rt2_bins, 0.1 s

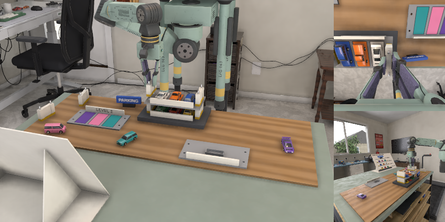R 535 -59 144, 0 0 -100, 0 -100 0, 13. Base. Camera 1725 356 646, -86 -26 -45, -28 96 -1

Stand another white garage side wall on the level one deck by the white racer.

0 128 128 127 128 128 128 237 128 128 128
